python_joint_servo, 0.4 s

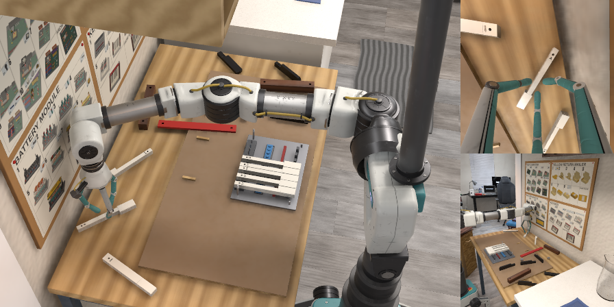R joints 95 14 -95 31 -86 87 -106, 765 -133 33, 0 0 -100, 54 -84 0, 27, tips 0 -20 200, 17 10 199, -17 10 200. Torso joints 280. Base. Camera 367 888 1513, 3 -64 -77, -100 -3 -1
arm.servo_j([1.661, 0.252, -1.653, 0.548, -1.505, 1.517, -1.845])
arm.gripper.move(0.027)
arm.move_thumb(0.000, -0.020, 0.200)
arm.move_index(0.017, 0.010, 0.199)
arm.move_middle(-0.017, 0.010, 0.200)
torso.move(0.280)
base.move(0.000, 0.000, 0.000)

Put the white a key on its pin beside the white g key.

arm.servo_j([1.640, 0.252, -1.655, 0.546, -1.509, 1.494, -1.846])
arm.move_index(0.018, 0.010, 0.199)
